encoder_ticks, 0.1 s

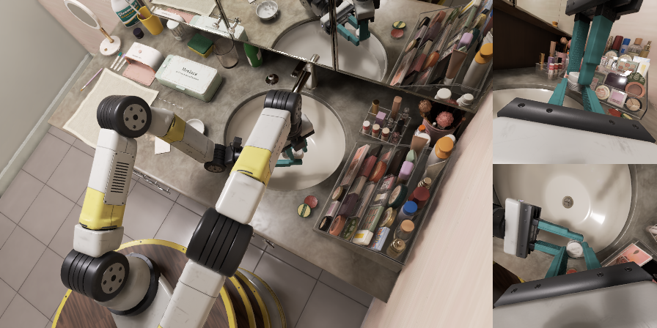R joints -22 61 15 55 -22 71 -45, 690 166 925, 0 -1 -100, 99 -11 0, 33. L joints 38 60 14 112 110 70 -5, 690 167 895, 79 -61 0, -61 -79 0, 33. Camera 531 -258 1937, 2 44 -90, 80 -54 -25
1793,2746,2213,2676,1796,2851,1534,33,2486,2734,2211,3327,3300,2849,1996,33

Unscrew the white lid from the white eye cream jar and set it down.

1817,2748,2266,2682,1749,2851,1278,23,2486,2734,2210,3328,3298,2848,2000,0
